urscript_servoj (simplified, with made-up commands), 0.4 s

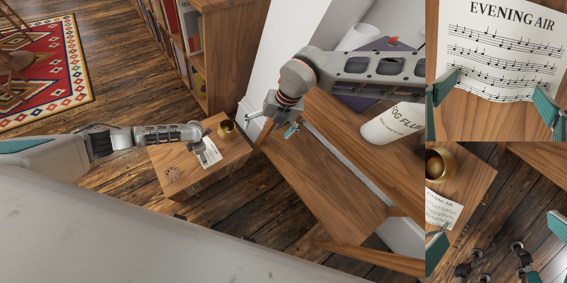R joints 128 24 -107 100 -115 88 -130, 622 -105 647, 0 0 -100, 0 -100 0, 144. L joints 73 27 -77 82 71 -85 39, 573 182 340, 0 0 -100, -67 -74 0, 117. Torso joints 82. Camera 285 17 1122, 45 12 -89, 27 -96 0
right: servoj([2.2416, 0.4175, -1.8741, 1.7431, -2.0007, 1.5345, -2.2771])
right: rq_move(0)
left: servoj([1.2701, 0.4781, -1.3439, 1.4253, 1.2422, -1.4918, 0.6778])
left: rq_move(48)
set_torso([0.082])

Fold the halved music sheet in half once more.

right: servoj([2.2454, 0.4168, -1.8731, 1.7424, -2.0001, 1.5366, -2.2784])
left: servoj([1.2686, 0.4767, -1.3441, 1.4206, 1.2365, -1.4871, 0.6751])
left: rq_move(67)
set_torso([0.081])
